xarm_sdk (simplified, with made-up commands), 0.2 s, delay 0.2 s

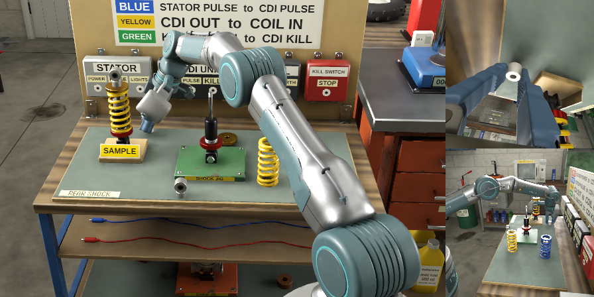R 794 246 43, 11 40 -91, -97 26 0, 24. Base. Camera -538 370 777, 83 -21 -52, -24 -97 0
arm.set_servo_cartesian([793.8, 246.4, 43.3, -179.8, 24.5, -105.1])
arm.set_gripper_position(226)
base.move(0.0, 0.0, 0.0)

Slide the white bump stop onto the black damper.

arm.set_servo_cartesian([769.9, 231.1, 122.2, -179.8, 24.4, -112.6])
arm.set_gripper_position(3)
base.move(0.1, 0.1, 0.0)
